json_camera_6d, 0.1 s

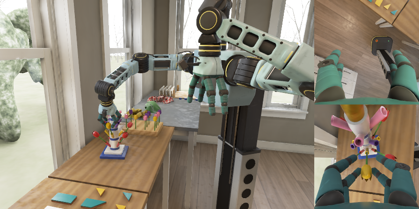R -244 93 1101, -4 75 66, 98 15 -11, 40, tips 19 -28 131, 19 28 131, -19 18 132, -19 -19 132. L 139 -2 611, -1 97 26, -30 -25 92, 112, tips 19 66 131, 19 -66 131, -19 -66 131, -19 66 131. Base. Camera 604, 1 -97 -26
{"right": {"position": [-0.244, 0.093, 1.101], "rotation": [0.176, -0.648, 0.741, 0.984, 0.146, -0.106], "gripper": 0.040, "thumb": [0.019, -0.028, 0.131], "index": [0.019, 0.028, 0.131], "middle": [-0.019, 0.018, 0.132], "ring": [-0.019, -0.019, 0.132]}, "left": {"position": [0.139, -0.002, 0.611], "rotation": [-0.955, 0.067, -0.289, -0.296, -0.253, 0.921], "gripper": 0.112, "thumb": [0.019, 0.066, 0.131], "index": [0.019, -0.066, 0.131], "middle": [-0.019, -0.066, 0.131], "ring": [-0.019, 0.066, 0.131]}, "base": [0.000, 0.000, 0.000]}

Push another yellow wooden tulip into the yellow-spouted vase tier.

{"right": {"position": [-0.244, 0.094, 1.101], "rotation": [0.176, -0.649, 0.740, 0.984, 0.146, -0.106], "gripper": 0.041, "thumb": [0.018, -0.028, 0.131], "index": [0.019, 0.029, 0.131], "middle": [-0.019, 0.030, 0.132], "ring": [-0.019, -0.032, 0.132]}, "left": {"position": [0.139, -0.002, 0.611], "rotation": [-0.955, 0.067, -0.289, -0.296, -0.252, 0.921], "gripper": 0.112, "thumb": [0.019, 0.066, 0.131], "index": [0.019, -0.066, 0.131], "middle": [-0.019, -0.066, 0.131], "ring": [-0.019, 0.066, 0.131]}, "base": [0.000, 0.000, 0.000]}
